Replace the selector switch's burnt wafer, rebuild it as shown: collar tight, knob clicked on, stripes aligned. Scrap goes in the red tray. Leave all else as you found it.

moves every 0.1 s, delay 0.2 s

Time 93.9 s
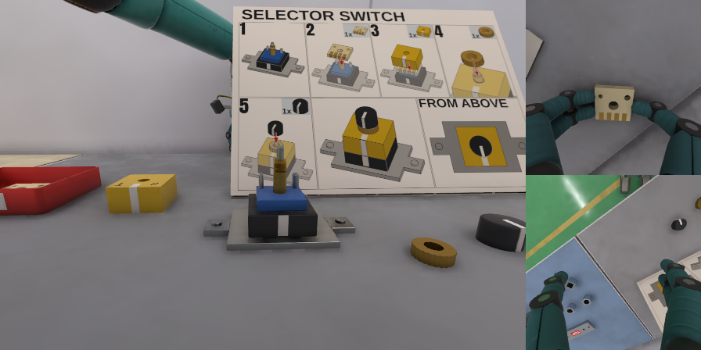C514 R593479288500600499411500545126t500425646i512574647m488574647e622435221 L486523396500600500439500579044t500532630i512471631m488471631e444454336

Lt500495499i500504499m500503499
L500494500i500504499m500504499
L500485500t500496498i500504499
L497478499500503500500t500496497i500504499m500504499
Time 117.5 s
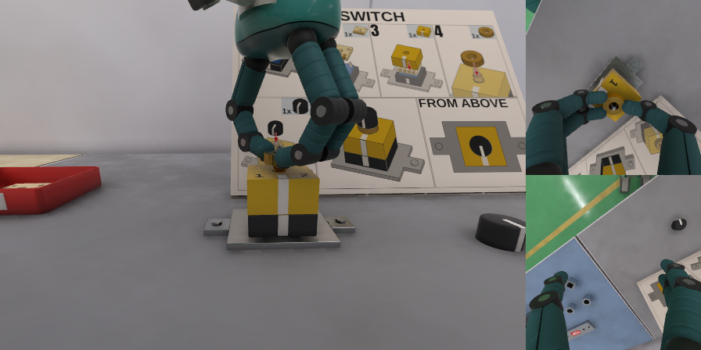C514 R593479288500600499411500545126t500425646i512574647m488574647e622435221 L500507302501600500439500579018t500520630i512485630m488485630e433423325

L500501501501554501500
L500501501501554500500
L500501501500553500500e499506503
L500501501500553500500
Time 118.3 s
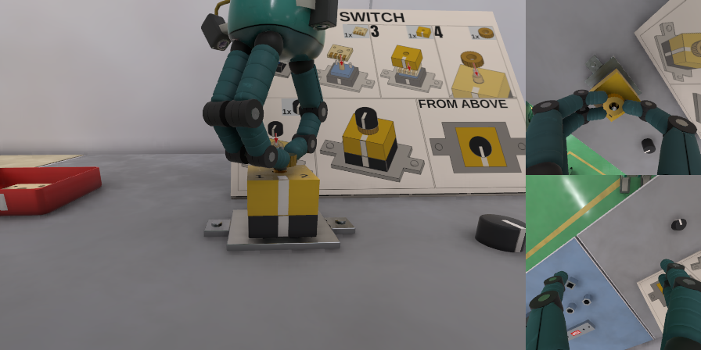C514 R593479288500600499411500545126t500425646i512574647m488574647e622435221 L500508302500600500579500562018t500520630i512485630m488485630e432429328

L501501501500554499500e500504501
L501501501500553499500
L501501501500553500500
L501501500500554500500
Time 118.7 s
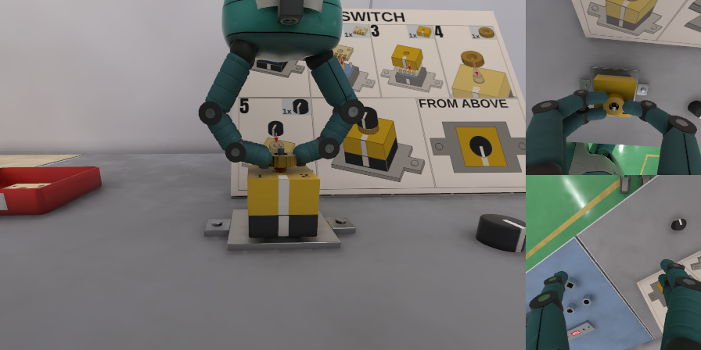C514 R593479288500600499411500545126t500425646i512574647m488574647e622435221 L500508303500600500599500486018t500520630i512485630m488484630e432431328

L501501500500554499500e501505501
L501501500500554499500
L501501500500553500500
L501501499500553500500e501505502
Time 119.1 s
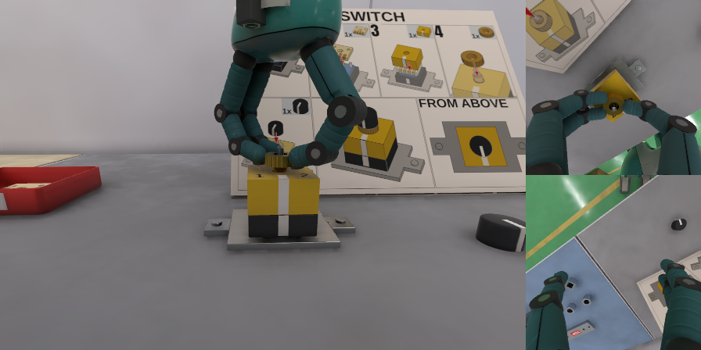C514 R593479288500600499411500545126t500425646i512574647m488574647e622435221 L500507303500600500558500419018t500520630i512485630m488484630e432434330

L501501499500554500500
L501501499500554500500
L500501499499554500500e499506502
L500501499499554500500
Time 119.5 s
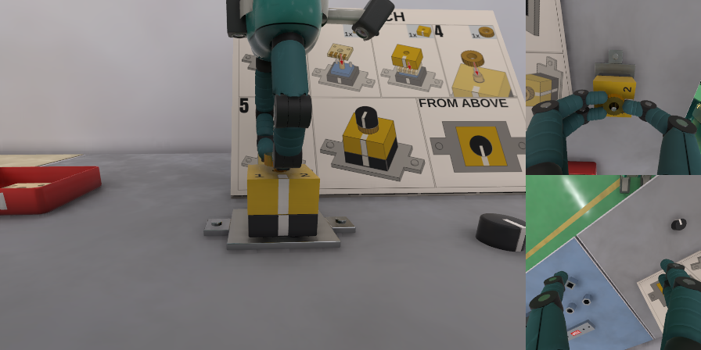C514 R593478289500600499411500545126t500425646i512574647m488574647e622435221 L500508303500600501482501402018t500520630i512485630m488484630e432437331

L500501499500554500500e501504501
L500501499500554500500
L499501499500553501500e500505502
L499501499500553501500
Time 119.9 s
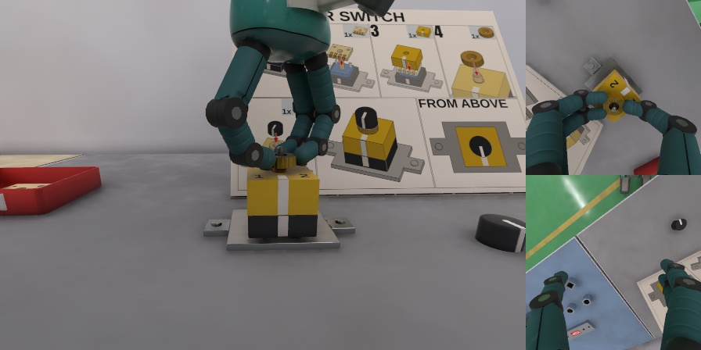C514 R593479288500600499411500545126t500425646i512574647m488574647e622435221 L500508302501600500417501445018t500520630i512485630m488484630e431439331

L499501499500550501500e499504502
L499501500500532500500
hold
hold
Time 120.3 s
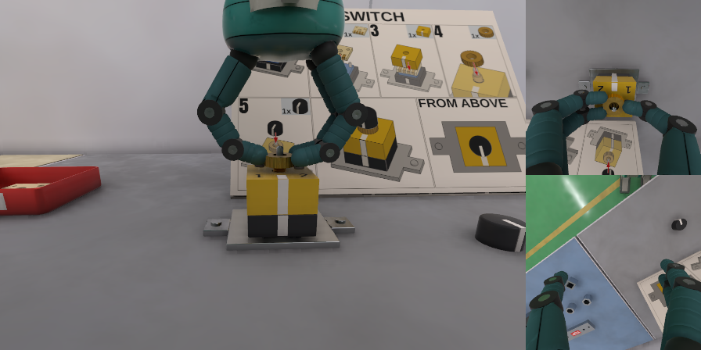C514 R593479288500600499411500545126t500425646i512574647m488574647e622435221 L500508302501600500402501518018t500520630i512485630m488484630e431440332

L499501500500500501500
hold
Lt500493497i500506497m500506497
L499501500500499500500t500498499i500502499m500502499
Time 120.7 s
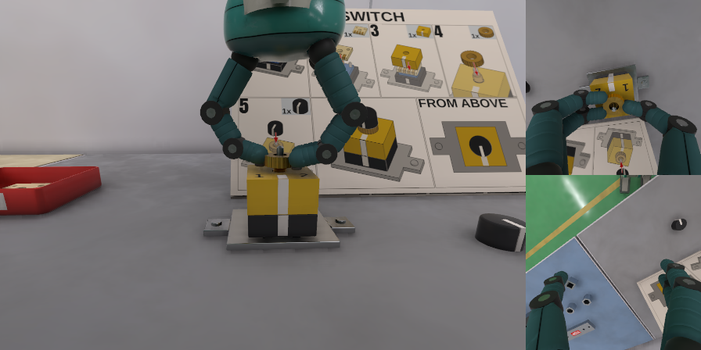C514 R593479288500600499411500545126t500425646i512574647m488574647e622435221 L500508302500600500402500520018t500520630i512485630m488484630e431440332

Lt500501500i500499500m500499500
L499501500500498500500t500502500i500498500m500498500
L500501500500494500500t500504500i500497500m500497500
L500501500500476500500i500497500m500497500
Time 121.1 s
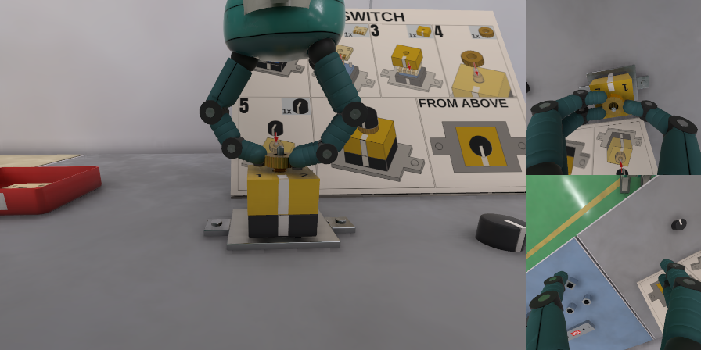C514 R593479288500600499411500545126t500425646i512574647m488574647e622435221 L500508302501600500402501519021t500521630i512483630m488483630e431440332

L500500501500457500500t500501500e501494498
L500500501500448500500i500497500m500497500
L501499500500445500500m500498500
L500500500500445500500t500499500e500493498
